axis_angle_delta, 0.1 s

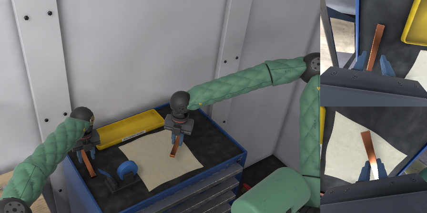R 636 -67 74, 0 0 -100, -74 -67 0, 20. L 759 286 44, 0 0 -100, -7 -100 0, 40. Base. Camera -258 606 1148, 66 -42 -62, -51 -86 4

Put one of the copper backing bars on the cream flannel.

right position: -1.2 3.1 -0.1; rotation: -0.01 0.00 -1.00 16.7; gripper: 0.0
left position: 0.0 0.0 0.0
